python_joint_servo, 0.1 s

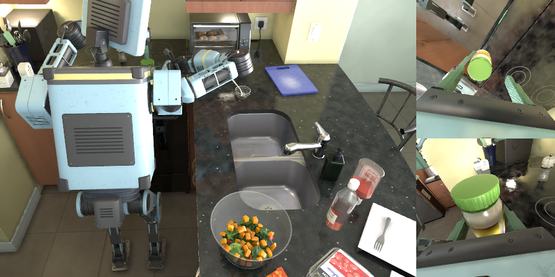R joints -23 115 40 131 -1 18 -93, 418 -127 1040, 20 92 -35, 98 -21 0, 69. L joints 140 -8 -77 69 -72 106 -166, 426 -114 1155, 1 0 -100, 93 36 1, 92. Torso joints 404. Camera -1005 -331 1865, 75 -6 -66, -5 -100 2
right.servo_j([-0.409, 1.999, 0.690, 2.290, -0.021, 0.321, -1.619])
right.gripper.move(0.069)
left.servo_j([2.437, -0.147, -1.337, 1.212, -1.260, 1.852, -2.892])
left.gripper.move(0.092)
torso.move(0.404)

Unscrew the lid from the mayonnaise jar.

right.servo_j([-0.431, 2.003, 0.705, 2.286, -0.017, 0.313, -1.631])
right.gripper.move(0.059)
left.servo_j([2.387, -0.159, -1.361, 1.261, -1.286, 1.805, -2.869])
